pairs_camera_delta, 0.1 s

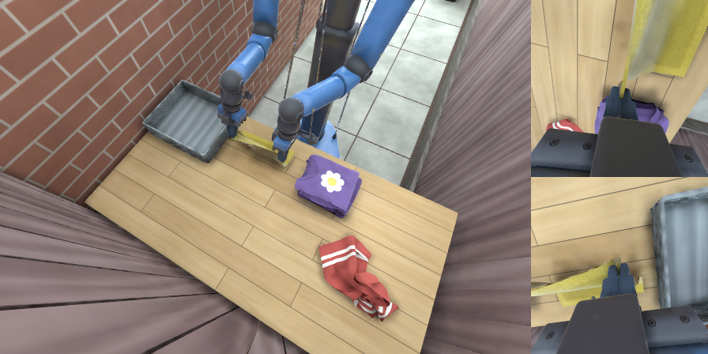R -130 -171 966, -9 59 80, -87 -44 23, 4. L 62 -73 914, -6 55 83, 50 -71 50, 3. Base. Camera 977, -3 -41 -91

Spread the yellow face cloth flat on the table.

R: position x=-7 y=+16 z=+5 rotation rx=+1.3 ry=+0.8 rz=+0.1 grip=-4 | L: position x=-7 y=+16 z=+4 rotation rx=+1.8 ry=+0.8 rz=-0.4 grip=-2 | base forward=+0 left=+0 turn_left=+0.0
